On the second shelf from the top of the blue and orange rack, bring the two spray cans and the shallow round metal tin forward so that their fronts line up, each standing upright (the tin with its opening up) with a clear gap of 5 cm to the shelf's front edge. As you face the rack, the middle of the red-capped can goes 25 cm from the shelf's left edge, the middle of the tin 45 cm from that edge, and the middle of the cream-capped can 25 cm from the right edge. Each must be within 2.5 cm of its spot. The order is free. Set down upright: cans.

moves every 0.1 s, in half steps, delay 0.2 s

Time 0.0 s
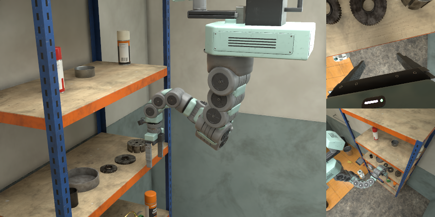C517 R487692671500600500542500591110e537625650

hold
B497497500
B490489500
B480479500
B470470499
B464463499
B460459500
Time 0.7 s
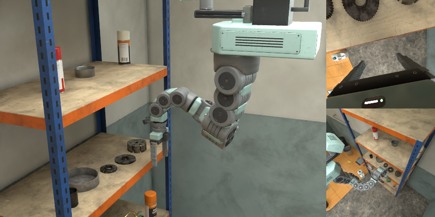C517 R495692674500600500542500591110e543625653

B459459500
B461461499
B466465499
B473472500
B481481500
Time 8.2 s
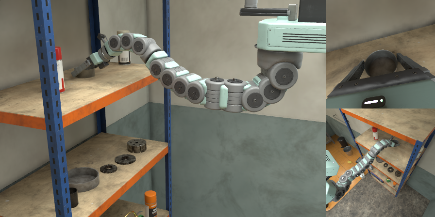C517 R404588693425555537545500589110e499573636

R500500500500500500460
R500500500500500500460
R500500500500500500490
R500494500500500500490
R500486500500500500490
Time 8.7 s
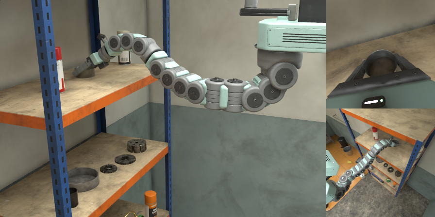C517 R404588693425555537545500589093e499573636

R500478500
R500478500
R501484502
R500492500
hold
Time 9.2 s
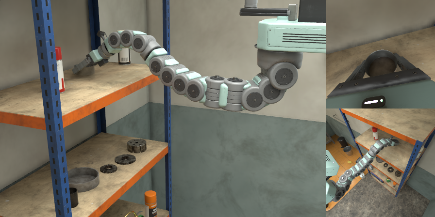C517 R404584693425555537545500589093e499569636

hold
hold
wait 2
R510500487500498500500
R522500471
R537500454501496502500
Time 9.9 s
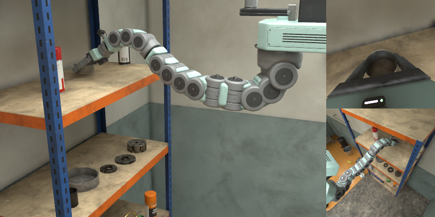C517 R404583693425555537545500589093e499570636

R544502440498494501500
R551502430500494500500
R552500423500492500500
R555502420499492498500
R556500422497492499500
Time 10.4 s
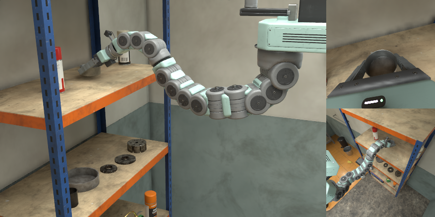C517 R414583680423554535542500591093e506581635

R553500421497492499500
R553506427499492498500e553506521
R546508439499492498500e548500521
R534516453e541500515
R519518472
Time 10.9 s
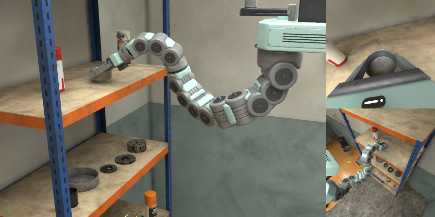C517 R429583659421553530536500593093e520588640

R508518488
R502512495
R499506498500498500517
hold
R500502500
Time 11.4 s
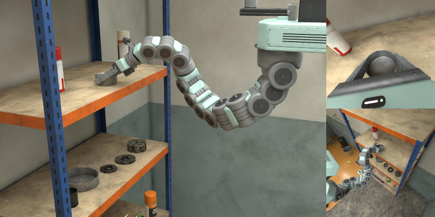C517 R434588652421554528534500594093e526589642

hold
hold
hold
hold
hold
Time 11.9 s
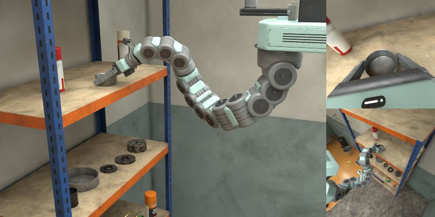C517 R434588652421554528533500594110e526589642

hold
hold
R500498500
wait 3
R507482497
R517462495
R524442500499502503500
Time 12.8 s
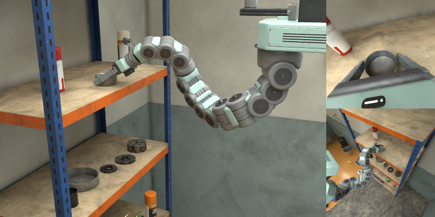C517 R435586652421555528533500594110e526588642

R531436511498504501500
R529446531500508500500
R526460554501512502500
R523480579502516504500
R520492598503520503500
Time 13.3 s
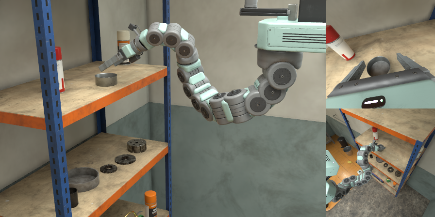C517 R441573656421553531537501593110e527579644

R519496605503522503500
R517496606504522505500e503514518
R519498609504522505500e498516520
R519500609502524506500e495516518
R519498609504524505500
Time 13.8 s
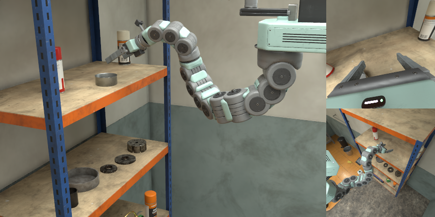C517 R447570683427550546553500585110e530579649

R518498608506522504500
R518498608504522505500
R520498607505524507500
R520496607507524506500
R520494607506524504500
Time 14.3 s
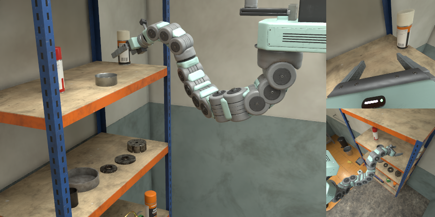C517 R452570712436547561569501572110e528581653

R518494603506522504500
R516498593506520504500
R516498572505516502500
R509496546505512502500
R504498524
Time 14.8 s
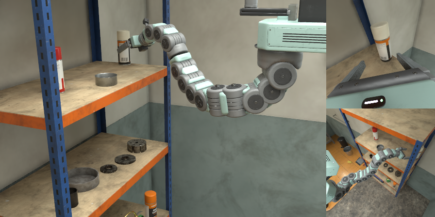C517 R457570741448542575582501557110e520577654

hold
R500498500
hold
R499498503
R490500517500498500500
